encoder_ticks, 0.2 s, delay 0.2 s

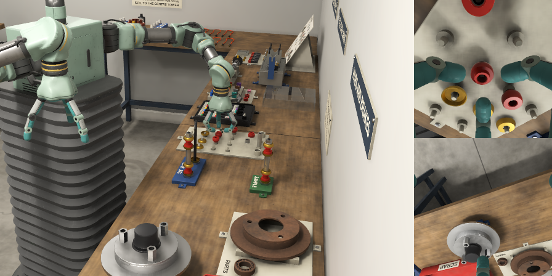R joints 109 70 -84 116 -126 138 120, 383 -368 284, 0 0 -100, 55 84 0, 142, tips 0 -82 147, 71 41 147, -71 41 147. L joints 86 63 -104 103 -121 87 17, 454 380 32, 0 0 -100, 100 3 0, 41, tips 0 29 133, 25 -14 133, -24 -14 133. Torso joints 408. Base. Camera 1246 -1190 776, -43 81 -40, 87 49 3
3290,2841,1089,3371,619,3615,3417,142,0,-82,147,71,41,147,-71,41,147,3028,2768,861,3216,671,3032,2243,41,0,29,133,25,-14,133,-24,-14,133,408,0,0,2048

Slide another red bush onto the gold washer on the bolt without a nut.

3297,2838,1087,3367,618,3622,3411,142,0,-82,147,71,41,147,-71,41,147,3025,2760,832,3207,679,2993,2261,32,0,25,133,21,-13,133,-21,-12,133,404,0,0,2048
